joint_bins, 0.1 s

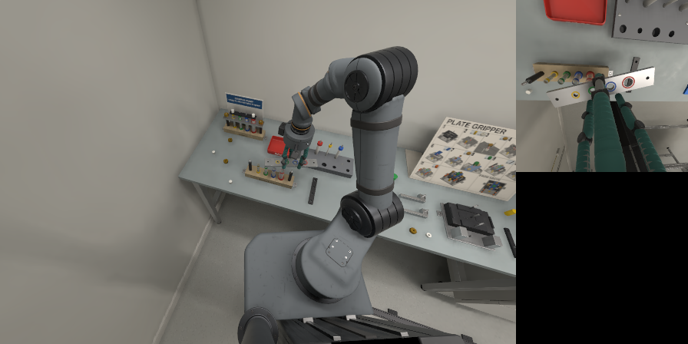R joints 46 -67 26 118 -11 42 -16, 470 3 163, 0 0 -100, 44 -90 0, 57. Torso joints 854. Camera 9 165 824, 54 -2 -84, -5 -100 0

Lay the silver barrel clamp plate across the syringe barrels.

119 129 129 121 127 135 148 95 128
